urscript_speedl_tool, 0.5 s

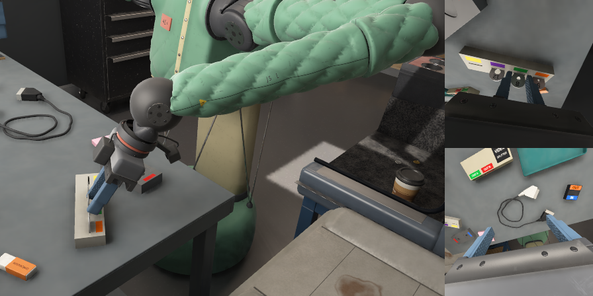R -473 264 893, 0 100 0, -68 0 73, 110. L -180 460 571, -49 86 -14, 29 0 -96, 29. Camera 503, 5 50 86, 100 -9 0

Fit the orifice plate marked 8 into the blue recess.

speedl(in_tool([-0.001, 0.000, 0.000, 0.00, 0.00, 0.00]), a=5) # right
rq_move(0) # right
speedl(in_tool([-0.026, -0.024, -0.063, 0.01, 0.24, -0.14]), a=5) # left
rq_move(206) # left
